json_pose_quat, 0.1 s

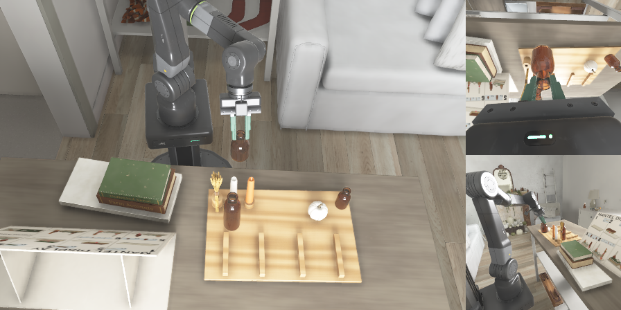R 453 187 218, 44 -2 -90, 5 100 0, 26. Base. Camera 1216 51 1204, -57 9 -81, 12 99 2
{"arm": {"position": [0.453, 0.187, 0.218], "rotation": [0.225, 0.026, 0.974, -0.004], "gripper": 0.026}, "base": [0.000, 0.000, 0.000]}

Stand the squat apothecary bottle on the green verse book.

{"arm": {"position": [0.436, 0.135, 0.231], "rotation": [0.219, 0.098, 0.971, -0.021], "gripper": 0.018}}
